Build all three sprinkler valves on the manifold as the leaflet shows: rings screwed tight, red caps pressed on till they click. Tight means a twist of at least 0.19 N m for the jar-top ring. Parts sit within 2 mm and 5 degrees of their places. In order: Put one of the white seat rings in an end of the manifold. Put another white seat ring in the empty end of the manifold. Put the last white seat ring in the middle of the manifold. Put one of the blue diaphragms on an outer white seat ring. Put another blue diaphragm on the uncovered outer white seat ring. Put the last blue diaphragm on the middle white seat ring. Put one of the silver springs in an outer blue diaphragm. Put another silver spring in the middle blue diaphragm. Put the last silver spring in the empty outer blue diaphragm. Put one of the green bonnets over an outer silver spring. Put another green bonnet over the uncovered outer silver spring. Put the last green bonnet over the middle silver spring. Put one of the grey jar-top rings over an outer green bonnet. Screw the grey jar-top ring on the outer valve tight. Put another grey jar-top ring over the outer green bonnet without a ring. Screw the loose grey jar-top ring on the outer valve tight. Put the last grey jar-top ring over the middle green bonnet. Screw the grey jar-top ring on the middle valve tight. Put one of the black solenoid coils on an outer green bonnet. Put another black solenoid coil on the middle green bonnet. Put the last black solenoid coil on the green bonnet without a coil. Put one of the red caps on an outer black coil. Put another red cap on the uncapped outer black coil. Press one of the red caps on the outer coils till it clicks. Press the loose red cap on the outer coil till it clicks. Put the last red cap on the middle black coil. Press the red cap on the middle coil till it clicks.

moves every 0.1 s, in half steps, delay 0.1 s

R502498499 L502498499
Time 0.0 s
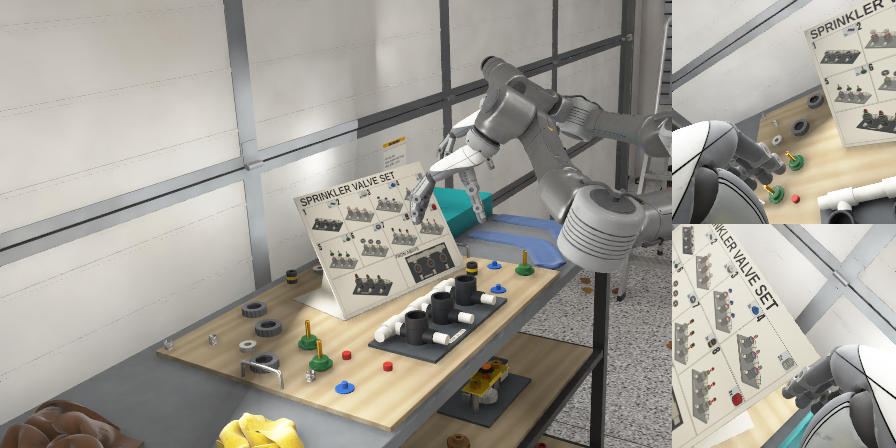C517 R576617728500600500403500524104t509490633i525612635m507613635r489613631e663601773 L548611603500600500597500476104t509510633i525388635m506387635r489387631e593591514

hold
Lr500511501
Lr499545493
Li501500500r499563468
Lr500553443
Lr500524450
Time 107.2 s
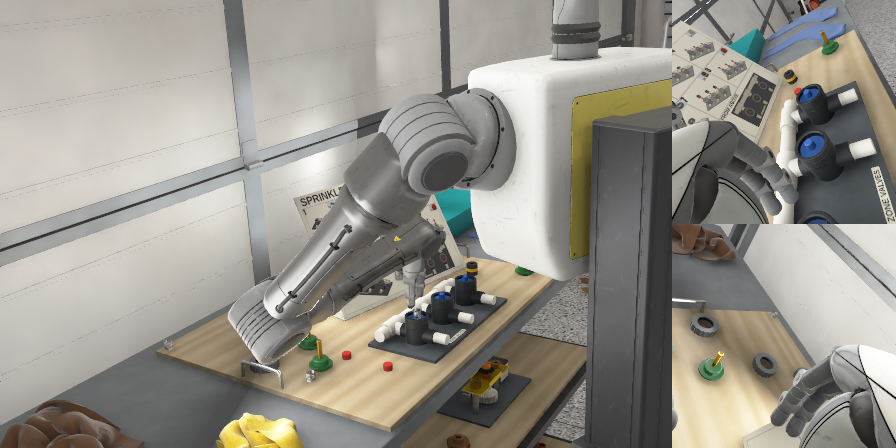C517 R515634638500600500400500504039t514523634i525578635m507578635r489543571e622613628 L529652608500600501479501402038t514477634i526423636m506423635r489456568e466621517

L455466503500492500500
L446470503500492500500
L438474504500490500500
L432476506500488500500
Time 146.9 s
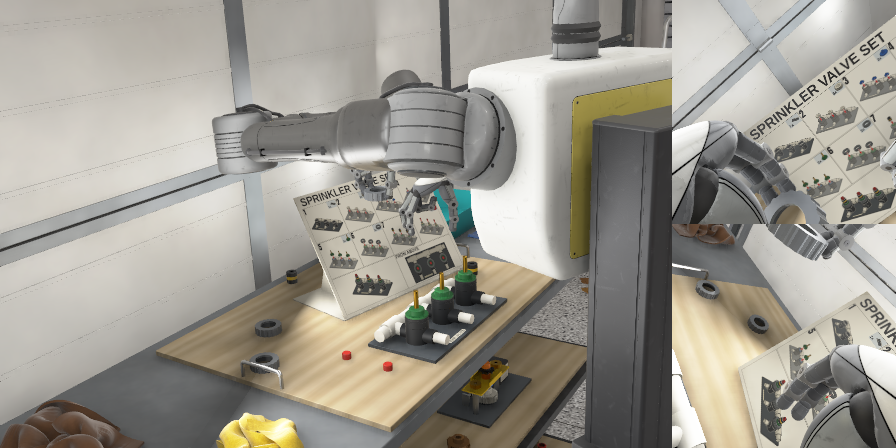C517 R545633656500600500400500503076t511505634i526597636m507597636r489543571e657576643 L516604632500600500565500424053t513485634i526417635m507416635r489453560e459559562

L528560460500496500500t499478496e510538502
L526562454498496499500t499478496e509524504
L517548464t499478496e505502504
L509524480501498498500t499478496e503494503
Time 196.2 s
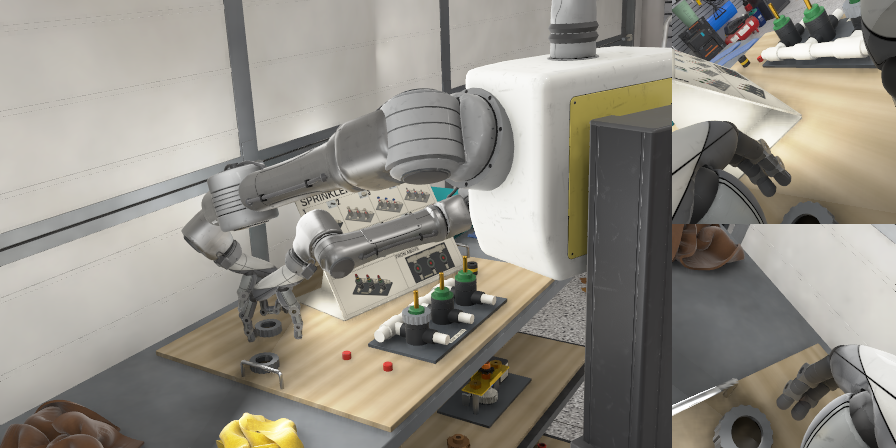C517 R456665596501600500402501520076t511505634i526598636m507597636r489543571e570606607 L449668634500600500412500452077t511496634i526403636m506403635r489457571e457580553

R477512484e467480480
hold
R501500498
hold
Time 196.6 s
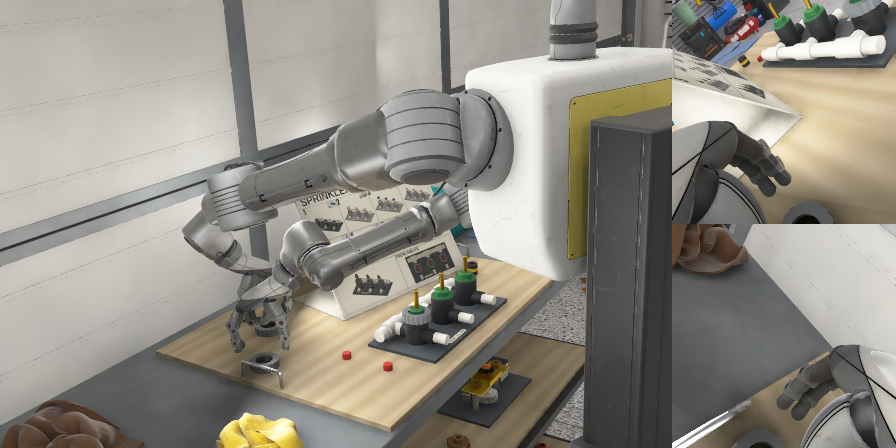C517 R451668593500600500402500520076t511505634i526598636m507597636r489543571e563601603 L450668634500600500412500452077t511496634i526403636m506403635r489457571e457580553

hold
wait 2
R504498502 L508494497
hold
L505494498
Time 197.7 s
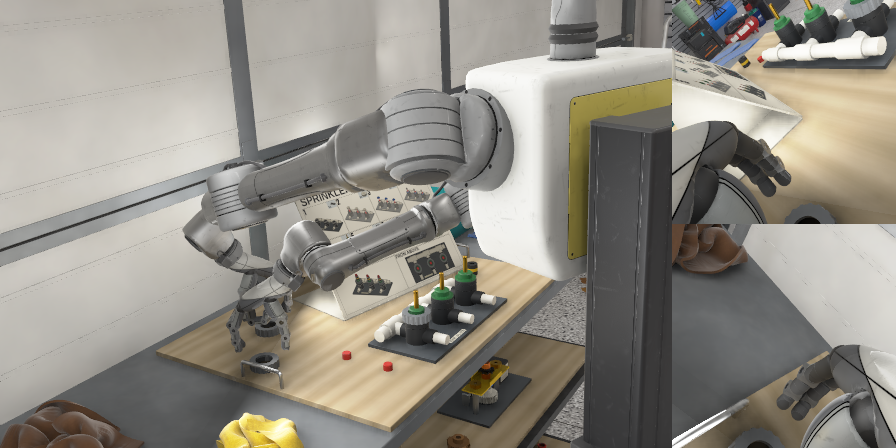C517 R451668593500600500402500520076t511505634i526598636m507597636r489543571e563602603 L450668634500600500412500452077t511496634i526403636m506403635r489457571e457580552

Le513536495
L504498495e518542494
Le522540500
Le524538504
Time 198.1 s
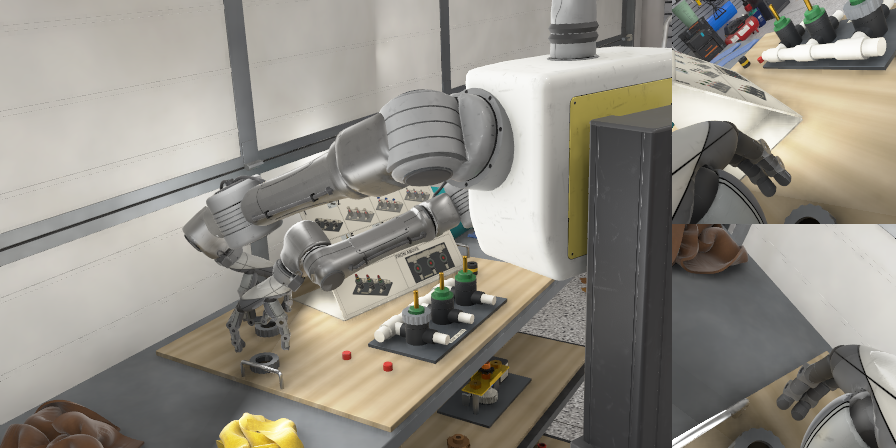C517 R451668593500600500402500520076t511505634i526598636m507597636r489543571e563602603 L450667634500600500412500452077t511496634i526403636m506403635r489457571e458586550

Le527534507
Le528530510
hold
hold
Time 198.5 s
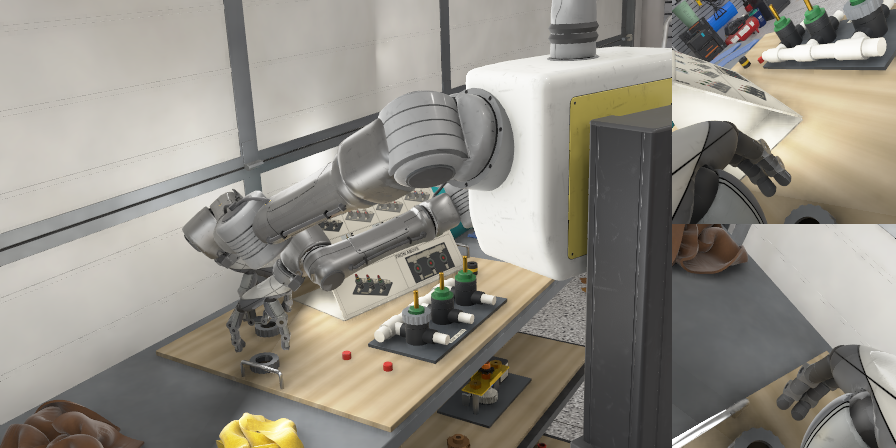C517 R451668593500600500402500520076t511505634i526598636m507597636r489543571e563602603 L450668634501600500412501452077t511496634i526403636m506403635r489457571e461593549

hold
R503508499i500499500m500498500
R504520500t500502500i500496500m500495500e491496492
R504530500e488490493
R502530501t500502500i500496500m500495500e485488494
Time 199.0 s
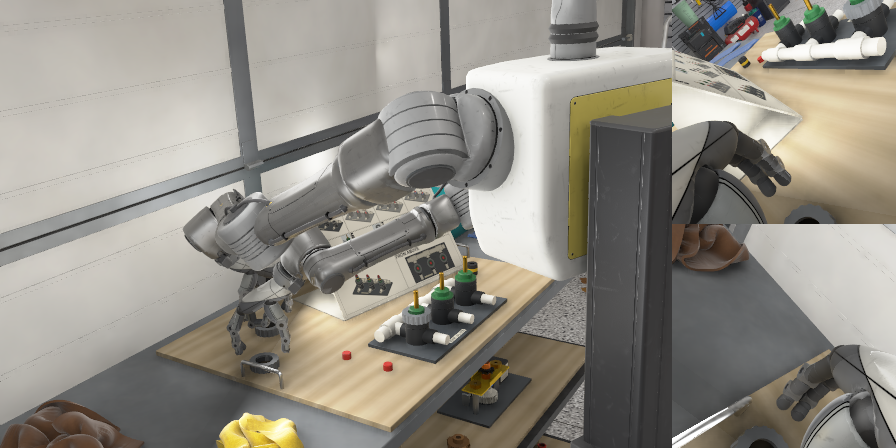C517 R451669593500600500402500520076t511505634i526597636m507596636r489543571e562602602 L450668634500600500412500452077t511496634i526403636m506403635r489457571e462594549

R503524499t500502500i500496500m500495500e486492492
R503516499t500502500i500496500m500495500e490494493
Rt500502500i500496500m500495500e493496495
Rt500503500i500496500m500495500
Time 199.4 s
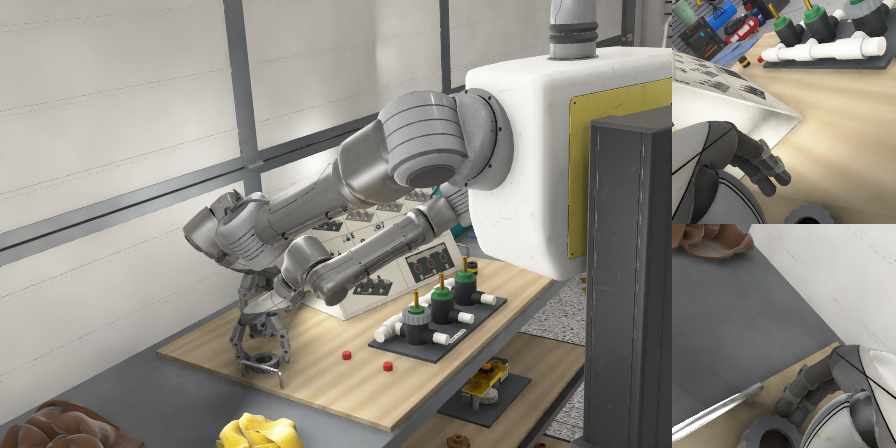C517 R451675593500600500402500520067t511507634i526591636m507590636r489543571e561600602 L450668634500600500412500452077t511496634i526403636m506403635r489457571e462594549

Ri500495500m500495500
Rt500503500i500495500m500495500
Rt501503500i500495500m500494500
Rt501503500i500495500m500498500
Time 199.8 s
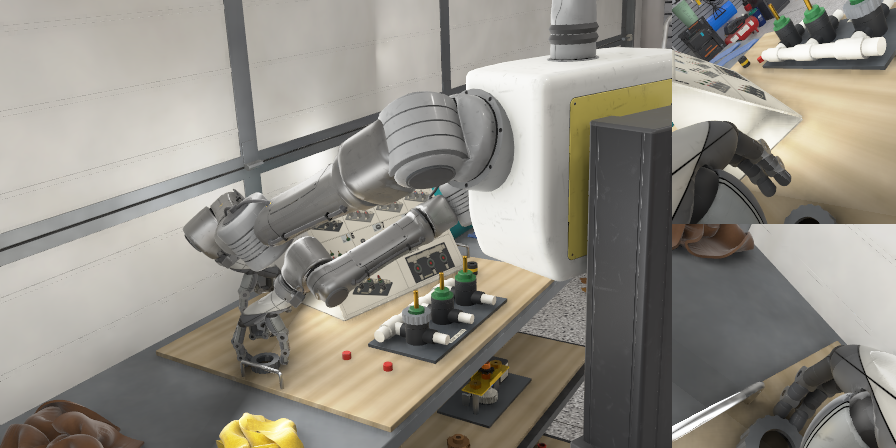C517 R451676594500600500402500520058t512510634i526585636m507583636r489543571e561600602 L450668634500600500412500452077t511496634i526403636m506403635r489457571e462594549

R505498498t500499500i500494500m500500499
Rt500501499i500499499m500498499
Rt500509499i499497499m500494498r500500499
Rt501519498i499494499m500491498r500500497
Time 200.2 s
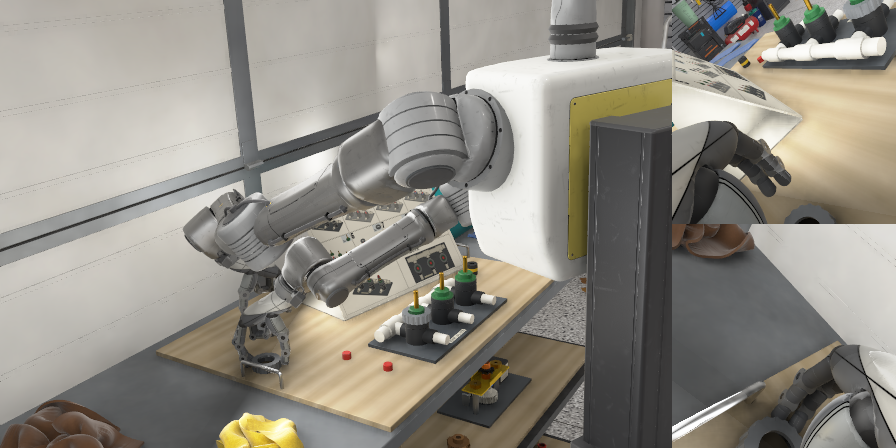C517 R451676593500600500402500520056t512509634i526581636m507582635r489543571e561600602 L450668634500600500412500452077t511496634i526403636m506403635r489457571e462594549

Rt501522498i499490499m500490498
R503494499t501521498r500500497
R503484499500498500500t501522497i499488498m499488497r500500497e492482508
R506474501500494500500t501522498r500500497e496472520
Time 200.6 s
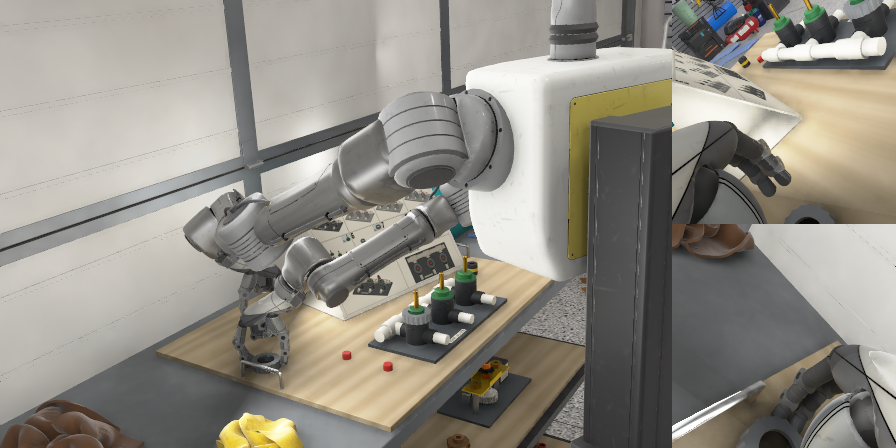C517 R451676593500600500402500520053t512512634i526581636m507580635r489544568e561600602 L450668634500600500412500452077t511496634i526403636m506403635r489457571e462594549

R514462504500488500500t501522497r500500497
R520454509500482500500t501522497i499489498m500488497r500501497
R529450513500478500500t501522497r500501497
R539450516498474499500t501522497r500501497
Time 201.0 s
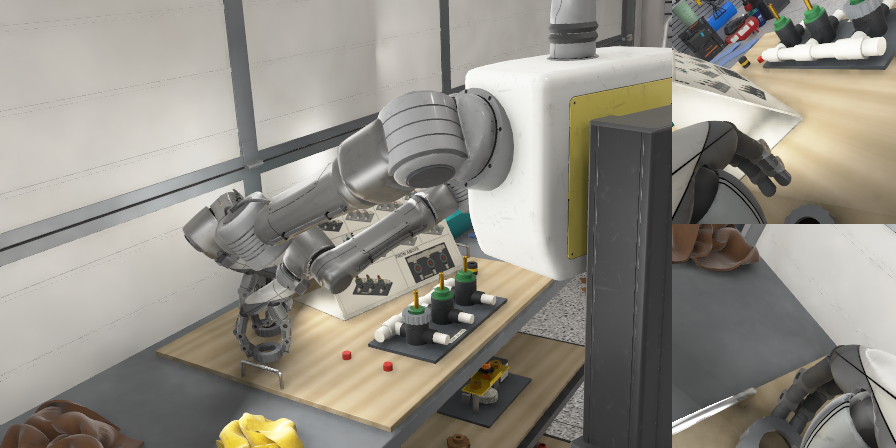C517 R453669594500600501401500512052t512512634i526581635m506580635r489544564e562594609 L450668634500600500412500452077t511496634i526403636m506403635r489457571e462594549

R550454521498468499500t501522497r500501498
R559456525498464499500t501522497
R568458529498460499500t501522497r499502499e539428571
R573460533499456497500t501522497
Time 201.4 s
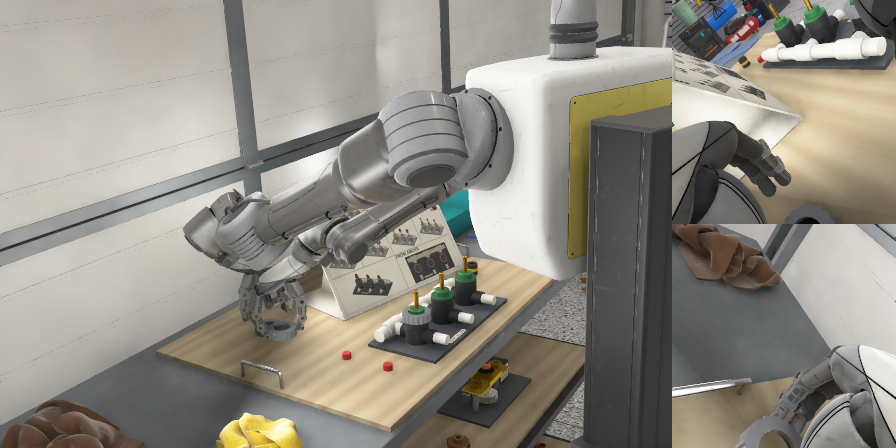C517 R460661598499600501400499494052t512512634i526580635m507580635r489545561e570585623 L450668634500600500412500452077t511496634i526403636m506403635r489457571e462594549

R578462535499452497500t501522497
R584464538499448497500t501522497
R587468541499446497500t501522497
R589470540499444497500t501522497
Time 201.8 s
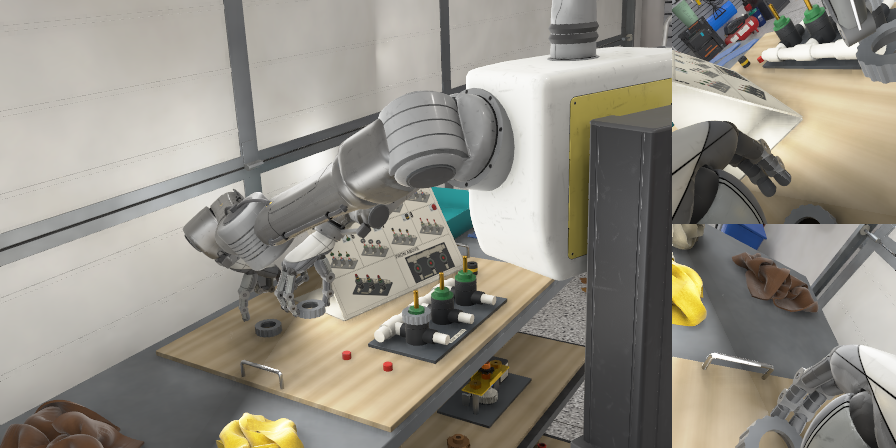C517 R475653605499600501407500463052t512512634i526580635m507580635r488547560e579568636 L450668634500600500412500452077t511496634i526403636m506403635r489457571e462594549

R590472538499442497500t501522497
R593474537499440497500t501522497
R592476539497440497500t501522497
R590478538497442497500t501522497
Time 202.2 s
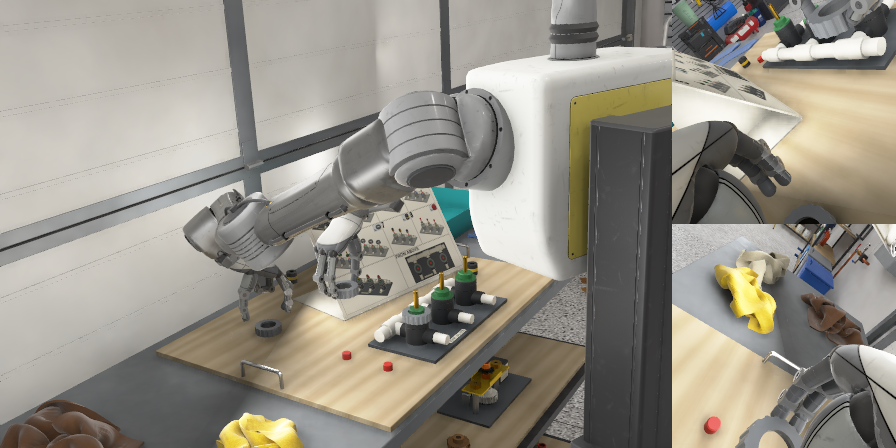C517 R493648613499600501429500429052t512512634i526580635m507580635r488547560e591563644 L450668634500600500412500452077t511496634i526403636m506403635r489457571e462594549

R589482540499442497500t501522497e535506510
R589484540499440497500t501522497e525496508
R591484541499440497500t501522497
R591486541499442497500t501522497
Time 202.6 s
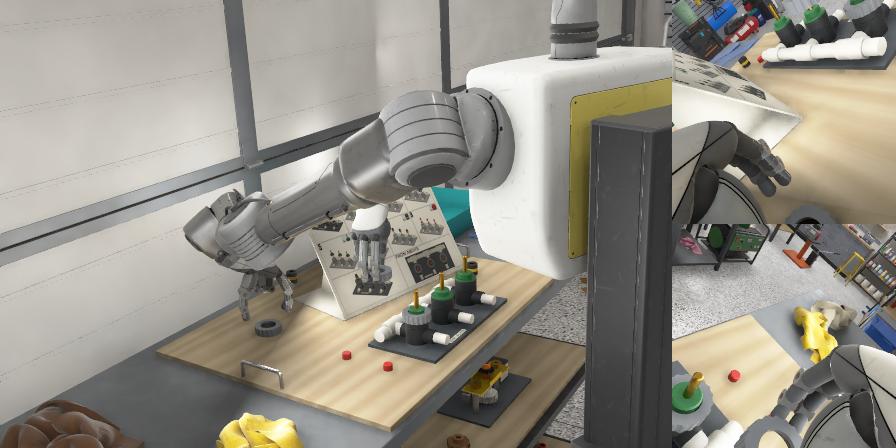C517 R514643623499600501469500405052t512512634i526580635m507580635r488547560e601563647 L450668634500600500412500452077t511496634i526403636m506403635r489457571e462594549

R593488542500444496500t501522497
R595490543500444496500t501522497i498489498e519492506
R595492543499444497500t501522497e521486507
R597492543501444498500t501522497
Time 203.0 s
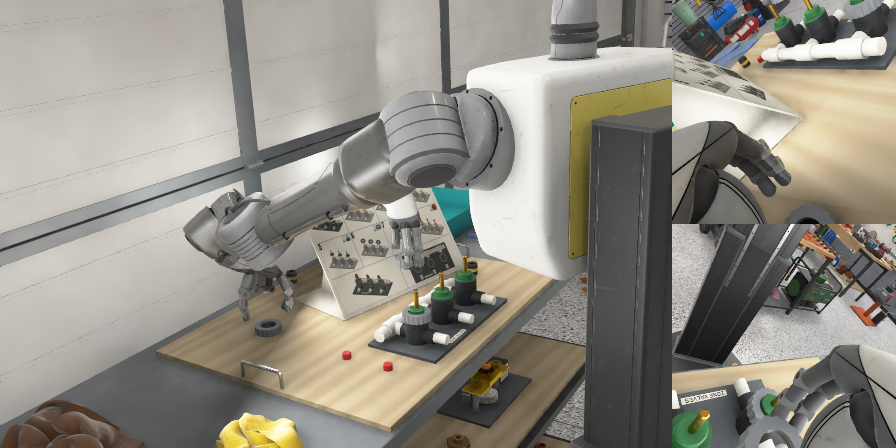C517 R532641632499600500510500400052t512512634i526580635m507580635r488547560e608562649 L450668634500600500412500452077t511496634i526403636m506403635r489457571e462594549

R597494543502448496500t501522497
R595498543502452496500t501522497e530484506
R584504538501458498500t501522497e528478505
R569506532501466498500t501522497m500488496
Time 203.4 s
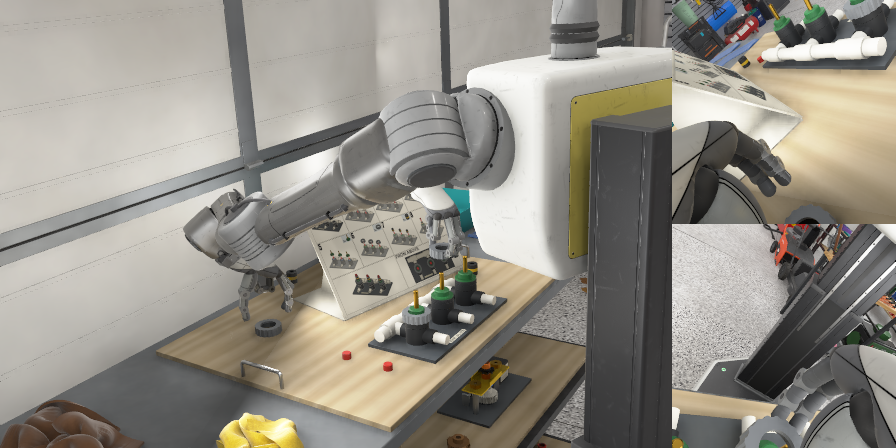C517 R552640641499600500545501411052t512512634i526581635m507580635r488547560e617558651 L450668634500600500412500452077t511496634i526403636m506403635r489457571e462594549

R550510521499476497500t501522497
R532510511500484496500t501522497
R516506504t501522497
Rt501522497i499490498
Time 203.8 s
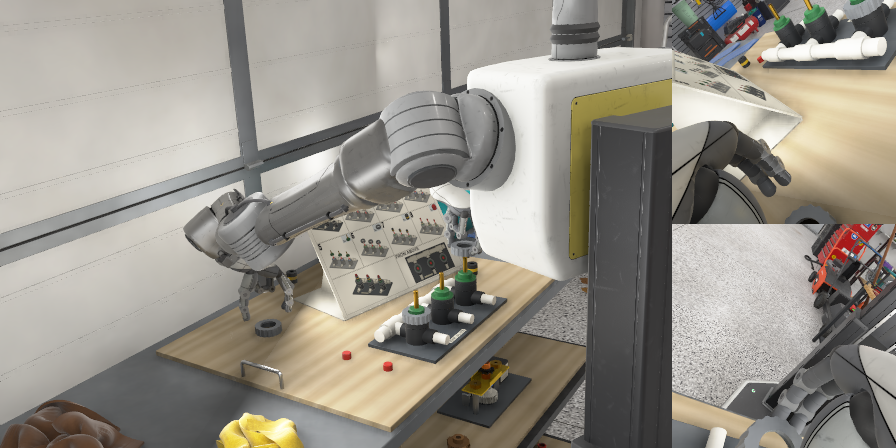C517 R562642646499600500561500421052t512511634i526580635m507579635r488547560e622557651 L450668634500600500412500452077t511496634i526403636m506403635r489457571e462594549

R501498498t501522497
Rt501522497
Rt501523497
Rt501523497
Rt501523497
R500500496t501523497
Rt501523497
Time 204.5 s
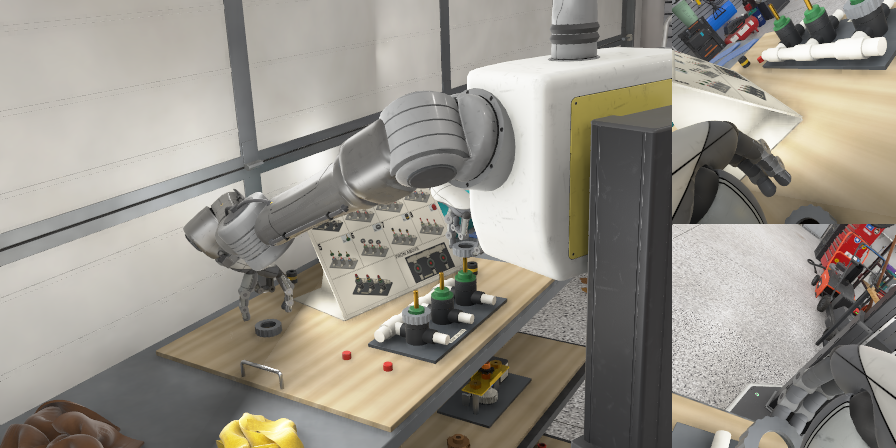C517 R563643646500600500562500421052t512511634i526580635m507579635r488547560e622557651 L450668634500600500412500452077t511496634i526403636m506403635r489457571e462594549

Rt501523497
Rt501523497
Rt501523497
R502500505t501523497
R501508518t501523497
R501520524501500503500t501523497
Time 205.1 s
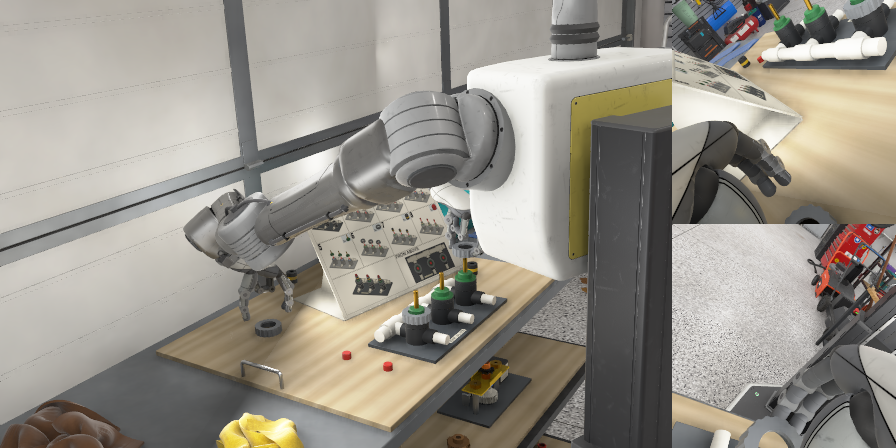C517 R563643646500600500562500421052t512511634i526580635m507579635r488547560e621557651 L450668634500600500412500452077t511496634i526403636m506403635r489457571e462594549

R502532520t501523497
R502540510t501523497
R502542501t501523497
R501538498t501523497e478522495
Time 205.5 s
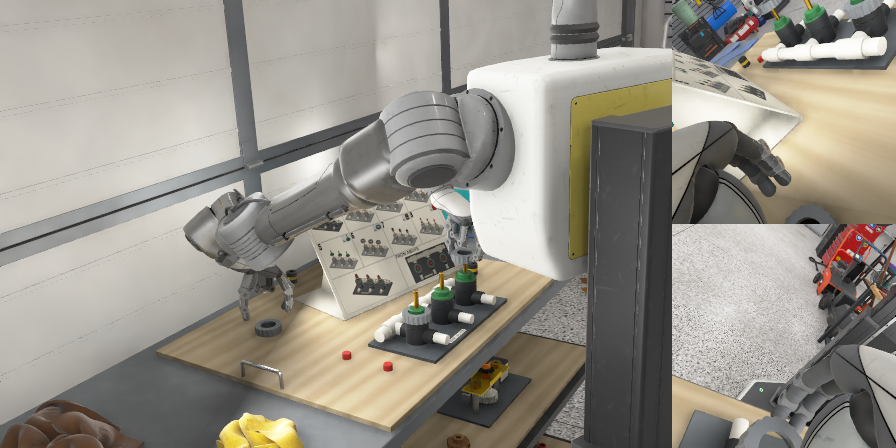C517 R563649651500600500562500421052t512511634i526580635m507579635r488547560e620562651 L450668634500600500412500452077t511496634i526403636m506403635r489457571e462594549

R503532499t501523497
R501524498t501523497
R502518496t501523497
R503512499t501523497
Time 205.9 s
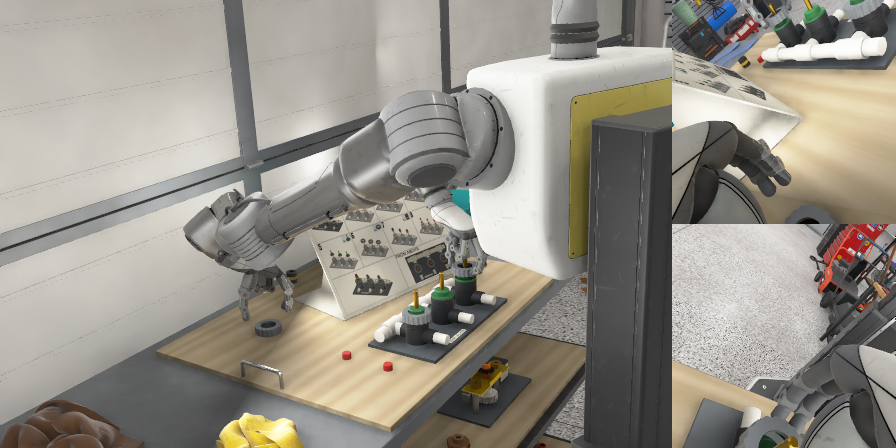C517 R563657651500600500562500421052t512511634i526580635m507579635r488547560e618565650 L450668634500600500412500452077t511496634i526403636m506403635r489457571e462594549

R503512499t501523497
R501508498t501523497
R501504498t501523497
Rt501523497
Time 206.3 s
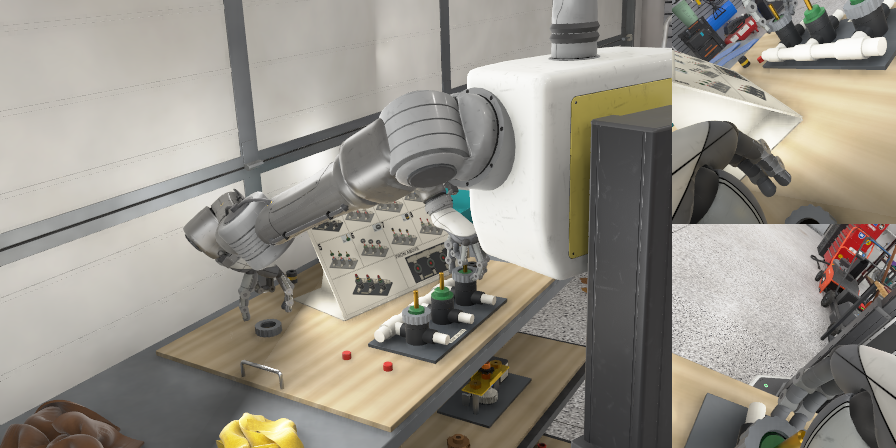C517 R563659651499600500562500421052t512511634i526580635m507579635r488547560e617567649 L450668634500600500412500452077t511496634i526403636m506403635r489457571e462594549

Rt501523497
Rt501522497
R501498498500504500500t501522497
R501498498500514500500t501523497
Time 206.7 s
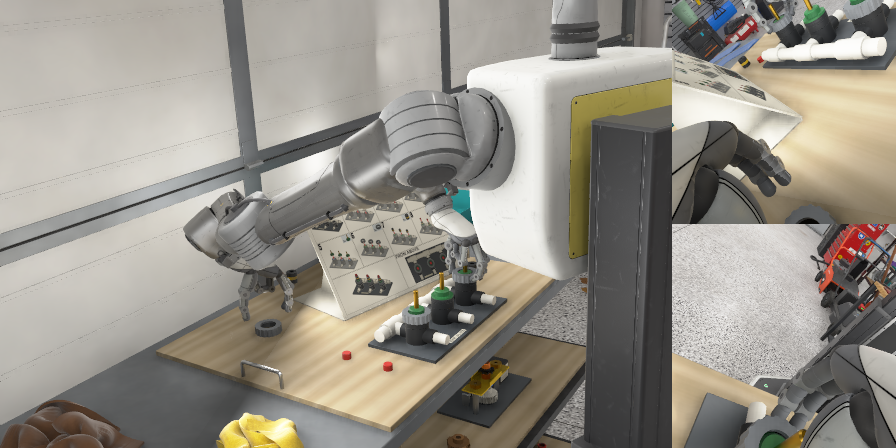C517 R563660651500600500562500421052t512512634i526580635m507580635r488547560e617568649 L450668634500600500412500452077t511496634i526403636m506403635r489457571e462594549

R500498500502528501500t501522497
R498498499502544501500t501522497
R498498499502560501500t501522497
R497498501501578503500t501522497e547498502
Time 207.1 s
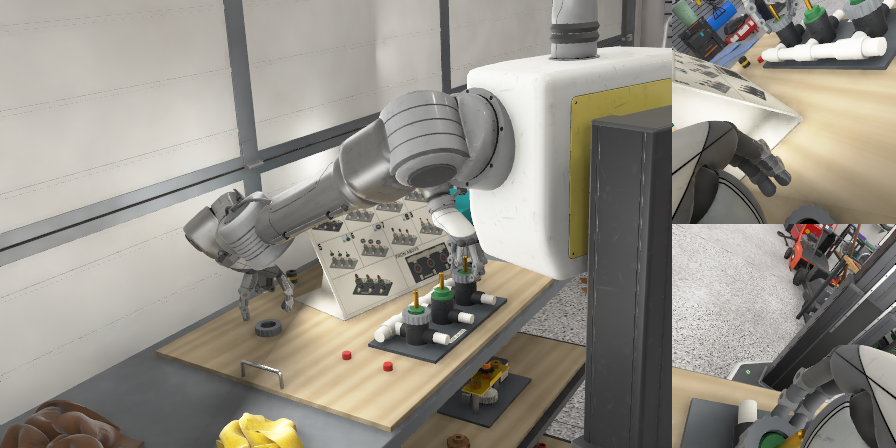C517 R562660651500600500541500409052t512512634i526580635m507580635r488547560e620568649 L450668634500600500412500452077t511496634i526403636m506403635r489457571e462594549

R497498501499590502500t501522497
R497498501499594502500t501522497
R498498504501596503500t501522497i498489498e575494497
R498498504501596503500t501522497
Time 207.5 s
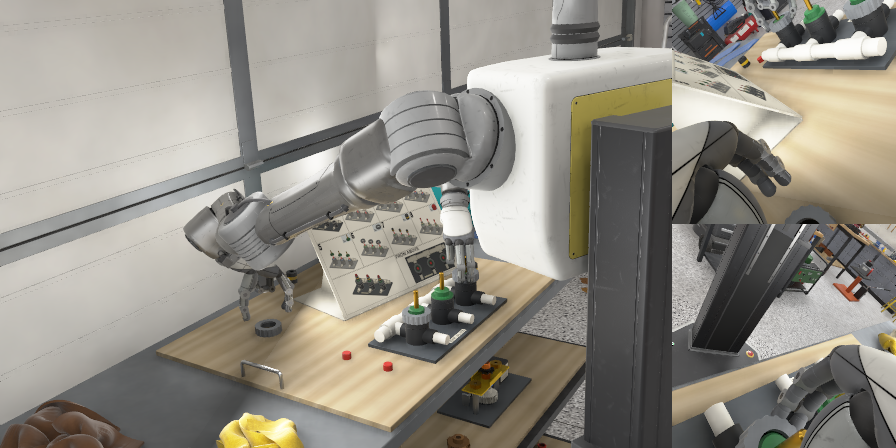C517 R562660651501600500479500402052t512512634i526581635m507580635r488547560e632568650 L450668634500600500412500452077t511496634i526403636m506403635r489457571e462594549

R498498504501586503500t501522497
R500498504501570503500t501522497e553482494
R501498503501552503500t501522497
R499498502501536503500t501522497
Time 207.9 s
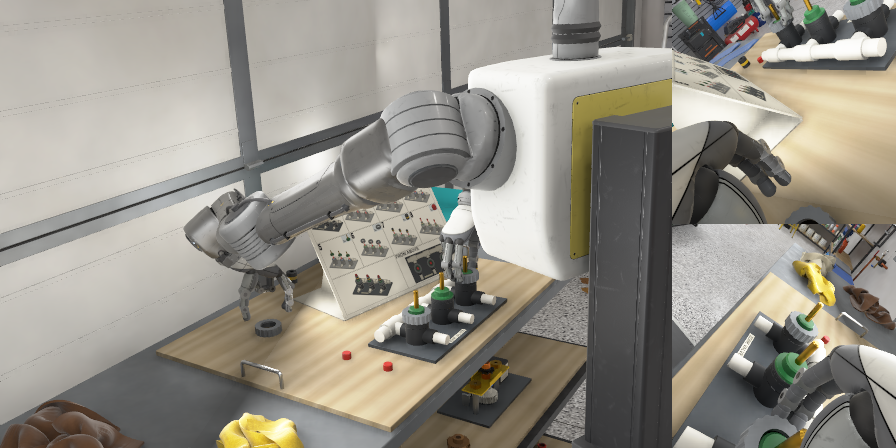C517 R561660651500600500430500429052t512512634i526581635m507580635r488547560e646564649 L450667634500600500412500452077t511496634i526403636m506403635r489457571e462594549

R501498503502520501500t501522497
Rt501522497
R502498501500502500500t501522497
Rt501522497
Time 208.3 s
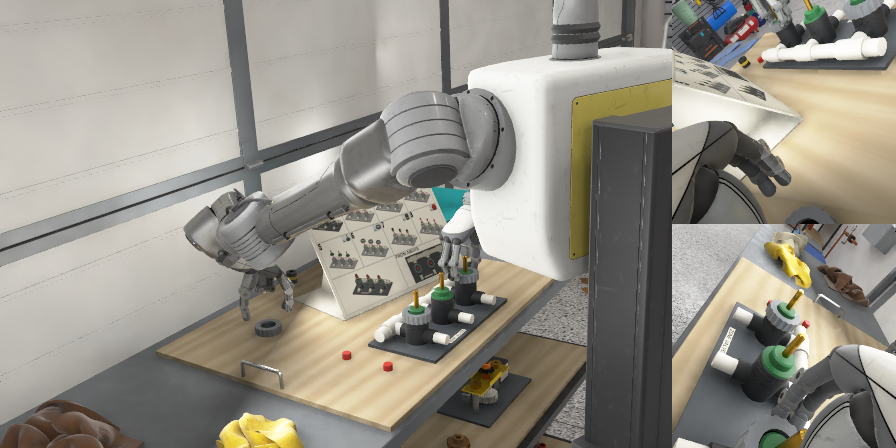C517 R561660652500600500422500438052t512512634i526581635m507580635r488547560e650562648 L450667634500600500412500452077t511496634i526403636m506403635r489457571e462594549

Rt501522497
Rt501511499i499494499m500493498
Rt500499500i500499500m500499500
Ri500501500m500501500
R502498501502496501500
R502498501502488501500t500499500i500501500
R500498500501478498500m500501500
